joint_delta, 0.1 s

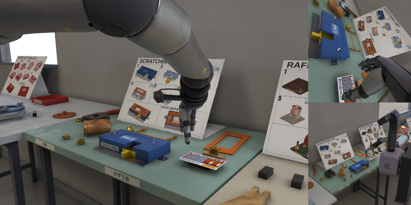R joints 80 102 77 99 -67 -33 -39, 398 -437 87, 3 1 -100, 94 33 3, 72, tips 12 -3 104, 17 82 105, 3 82 106, -10 83 102. Torso joints 762. Base. Camera -269 -594 315, 92 34 -20, 34 -94 -2

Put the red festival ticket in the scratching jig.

R445519541535266564865501t500499501i500500500m500501500r500501500 B500500500
